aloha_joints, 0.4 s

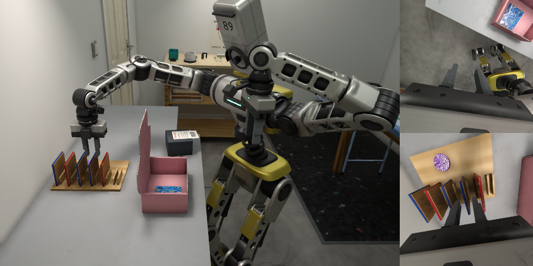R joints 107 31 -118 65 -68 80 -27, 564 -246 130, 0 0 -100, -81 58 0, 27. L joints 155 62 -115 117 -48 107 -149, 290 260 341, 0 0 -100, -42 -91 0, 40. Torso joints 420. Base. Camera 843 738 698, -55 -70 -45, -80 60 4
[2.707, 1.076, -2.001, 2.050, -0.843, 1.864, -2.607, 0.36, 1.870, 0.546, -2.063, 1.130, -1.194, 1.395, -0.464, 0.24, 0.420, 0.000, 0.000, 0.000]

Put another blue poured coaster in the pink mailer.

[2.708, 1.076, -2.001, 2.050, -0.843, 1.864, -2.607, 0.36, 1.800, 0.547, -2.072, 1.134, -1.224, 1.322, -0.456, 0.24, 0.420, 0.000, 0.000, 0.000]
